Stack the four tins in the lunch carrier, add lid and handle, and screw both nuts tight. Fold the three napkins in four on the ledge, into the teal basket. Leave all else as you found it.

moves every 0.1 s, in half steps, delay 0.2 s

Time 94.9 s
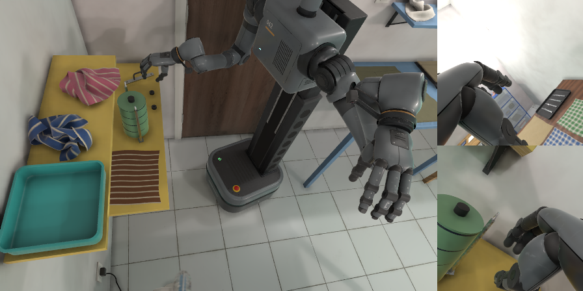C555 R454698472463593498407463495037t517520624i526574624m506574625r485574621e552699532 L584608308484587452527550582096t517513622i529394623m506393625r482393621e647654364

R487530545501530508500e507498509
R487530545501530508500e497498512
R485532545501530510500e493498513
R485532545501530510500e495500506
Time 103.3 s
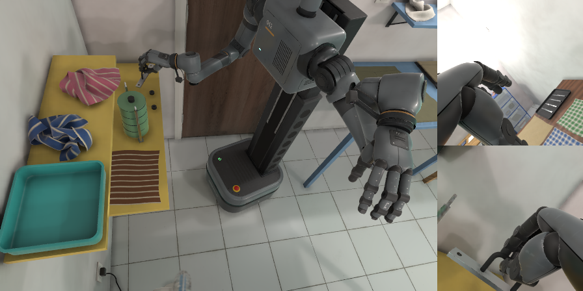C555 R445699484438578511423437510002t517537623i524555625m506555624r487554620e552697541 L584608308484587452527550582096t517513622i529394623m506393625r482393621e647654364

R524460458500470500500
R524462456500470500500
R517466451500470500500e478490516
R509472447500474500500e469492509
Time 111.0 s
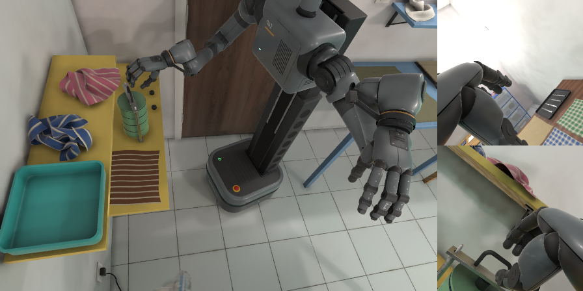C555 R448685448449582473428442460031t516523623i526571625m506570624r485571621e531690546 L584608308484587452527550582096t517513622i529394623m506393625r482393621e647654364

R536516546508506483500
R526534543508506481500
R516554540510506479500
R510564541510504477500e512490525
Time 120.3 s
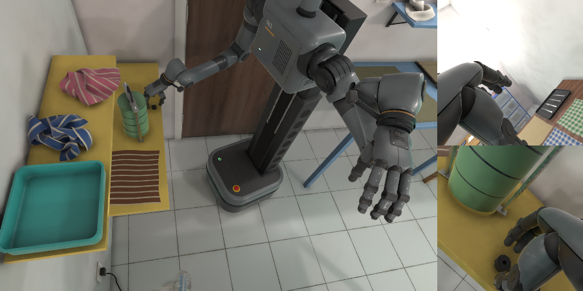C555 R454745476495600498406495466041t517518623i526576625m506576625r487540567e552698536 L584608308484587452527550582096t517513622i529394623m506393625r482393621e647654364

R500508500t500502500i500498500m500498500r500500499
R502508500t500505500i500497500m500497500
R502510502t501514497i499493498m500493498r500500498
R502510502t500501500i500498500m500499500r500500501
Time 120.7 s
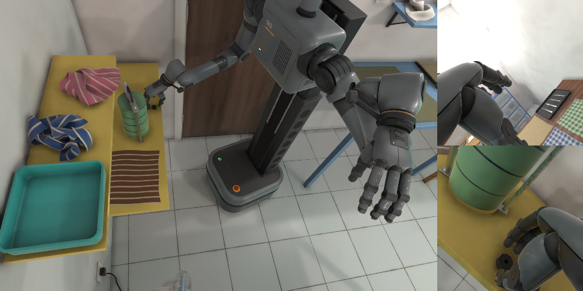C555 R454747476495600498406495466035t517522623i526573625m506573624r487540566e552698536 L584608308484587452527550582096t517513622i529394623m506393625r482393621e647654364

R500508500t500495501i500501501
R500506500
R500504500
R500506500
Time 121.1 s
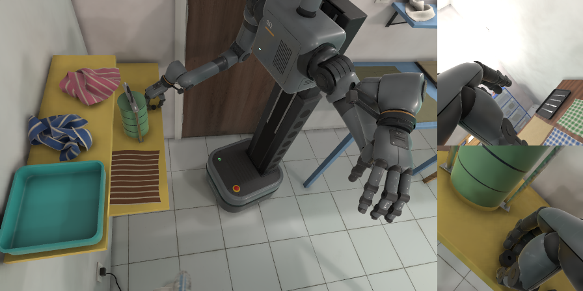C555 R454749476495600498406495466031t517524623i526571625m506572624r487540567e553698535 L584608308484587452527550582096t517513622i529394623m506393625r482393621e647654364

Rt500497500
Rt500497500
hold
Rt500496500
Rt500496501
hold
Rt500499501i500495499m500498500
Rt500503500i499493499m500496500
R502504502t500504500m500496500
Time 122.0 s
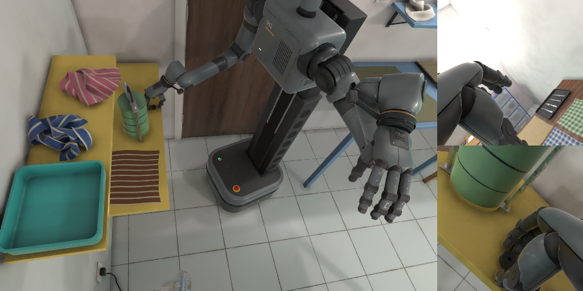C555 R454749476495600498406495466033t517522623i526572625m506572624r487540567e552698535 L584608308484587452527550582096t517513622i529394623m506393625r482393621e647654364

Rt500504500i500496500m500496500
Rt500504500i500496500m500496500
Rt500504500m500496500
Rt500505500i500496500m500496500
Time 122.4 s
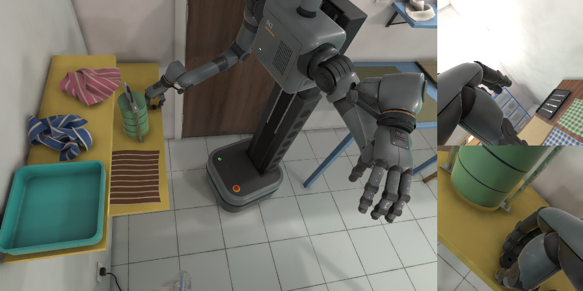C555 R454748476496600498406495466025t517525624i525565624m506567624r487540567e553698535 L584608308484587452527550582096t517513622i529394623m506393625r482393621e647654364

Rt500505500i500496500m500495500
Rt500506500i500496500m500495500
Rt500504499i500499500m500499500
Rt501510497i500498499m500498498r500500498
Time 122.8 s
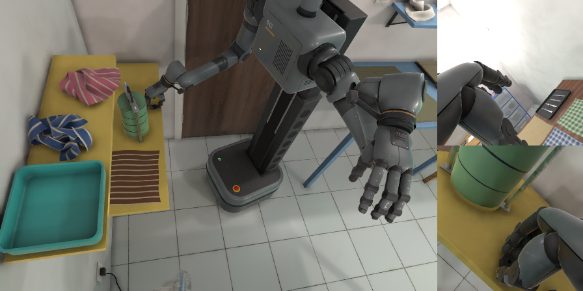C555 R454748476496600498406495466019t517526624i525561625m506563625r487540567e553698535 L584608308484587452527550582096t517513622i529394623m506393625r482393621e647654364

Rt501516495i500495498m500495497r500500497
Rt502517495i499493498m500493497
Rm500492497r500500497
Ri499493498r500500497
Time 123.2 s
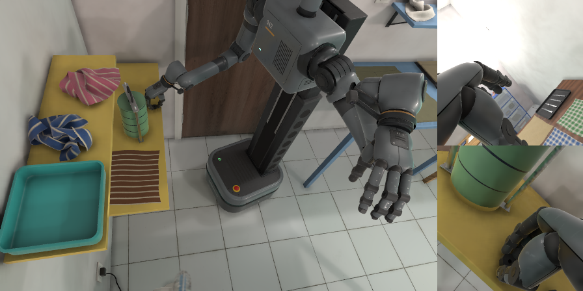C555 R454749476495600498406495466017t517529623i525561624m506563624r487540565e553698535 L584608308484587452527550582096t517513622i529394623m506393625r482393621e647654364

Rr500500497
Rr500500497
hold
Rr500501497
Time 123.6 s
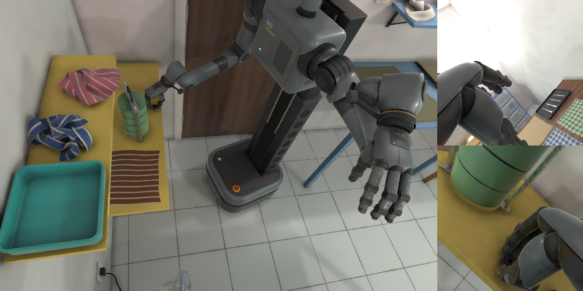C555 R454749476495600498406495466016t517529623i525560625m506563624r487540561e553698535 L584608308484587452527550582096t517513622i529394623m506393625r482393621e647654364

hold
hold
R500496500r500501498
R500488500
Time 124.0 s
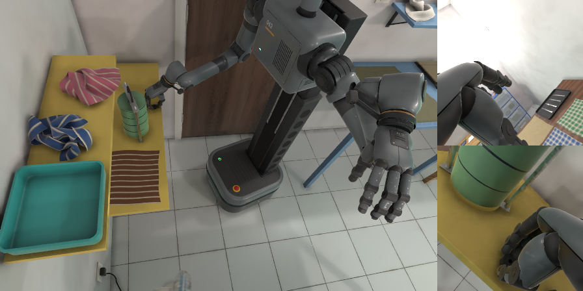C555 R454749476495600498406495466016t517529623i525560625m506563624r487541558e553698535 L584608308484587452527550582096t517513622i529394623m506393625r482393621e647654364

R500482500t501512497m500493498r500501499
R500482500t501510498i500495498m500494498
R502478500r500501500
R502474498
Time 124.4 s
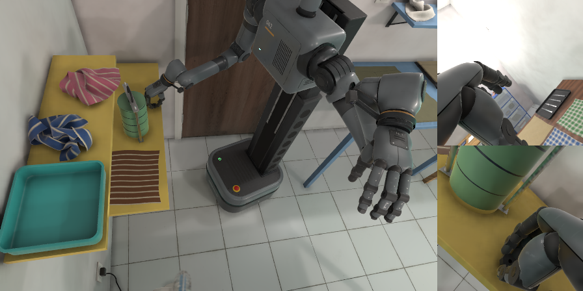C555 R454746476495600498406495466016t517529623i525560624m506563625r486542556e553698536 L584608308484587452527550582096t517513622i529394623m506393625r482393621e647654364

R504472496
R502474496
R502484498
hold
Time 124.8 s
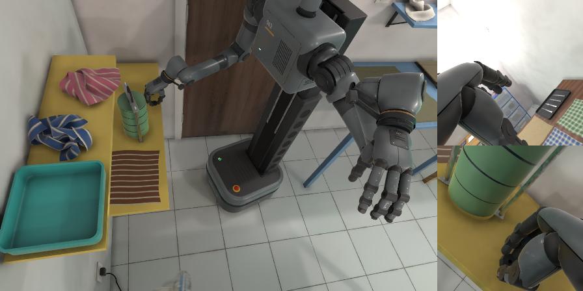C555 R455740476495600498406495466016t517528624i525560624m506563624r486543556e553698536 L584608308484587452527550582096t517513622i529394623m506393625r482393621e647654364

hold
hold
R505476488500498498500
R512452477500496498500
R515442471500496500500t501512497
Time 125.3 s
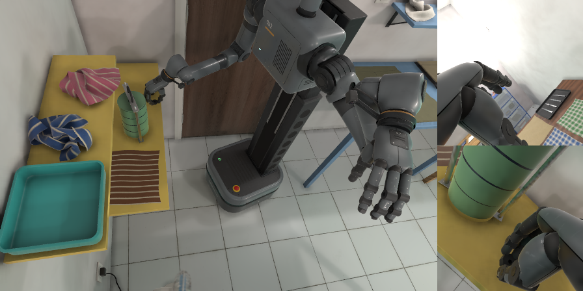C555 R455739476496600498406495466016t517528624i525560624m506563624r486543556e552698536 L584608308484587452527550582096t517513622i529394623m506393625r482393621e647654364

R515444471500496500500t501511497
R515442471502496500500
R515442471500496500500
R515444471500496500500
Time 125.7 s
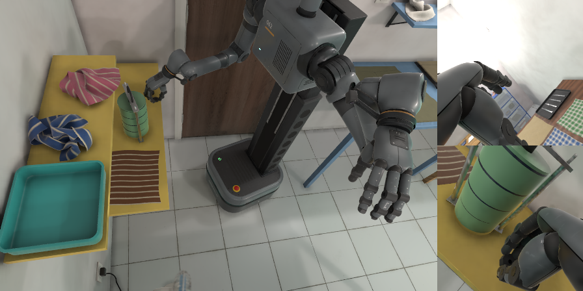C555 R458727470496600498407495464016t517528624i525560624m506563624r486543556e550699534 L584608308484587452527550582096t517513622i529394623m506393625r482393621e647654364

R513444469500496500500
R508446465
R502448460
R500452458
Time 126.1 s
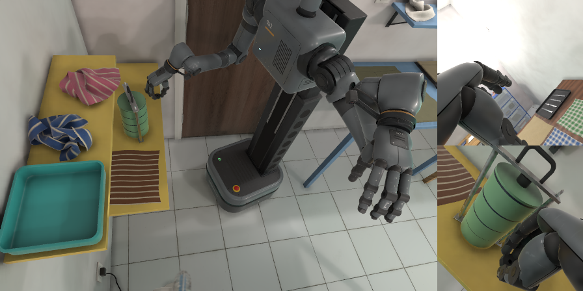C555 R461714463495600498408495461016t517528624i525560624m506563624r486543556e546699529 L584608308484587452527550582096t517513622i529394623m506393625r482393621e647654364

R500452456e452492477
R500450456e443486486
R500450458t501512497e448484479
R500450458t501513496i500494498m500493497e457486466
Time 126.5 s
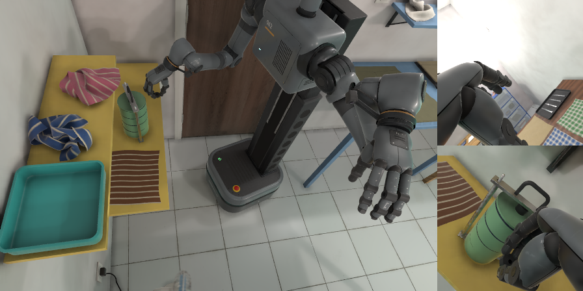C555 R461704454495600498408495461016t517528624i525560624m506563624r486543556e537697523 L584608308484587452527550582096t517513622i529394623m506393625r482393621e647654364

R498454456t501512497i500495498m500494497e460488460
R488466455t501511498i500496499m500494498e453482469
R478478454e448476481
R474486457t501511497e454476477
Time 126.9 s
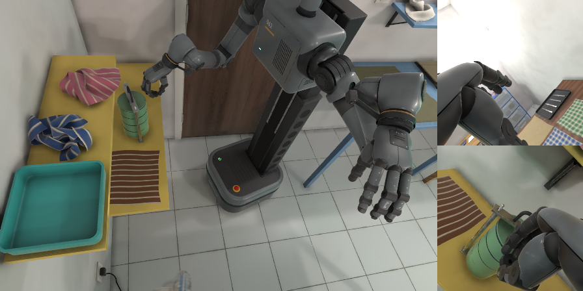C555 R461694444496600498408495461016t517529623i525560624m506563624r486543556e527694516 L584608308484587452527550582096t517513622i529394623m506393625r482393621e647654364

R472488459t501512497i500495498m500494497
R472486455t501511497
R474486455
R477492468i500495499m500494498e474480479
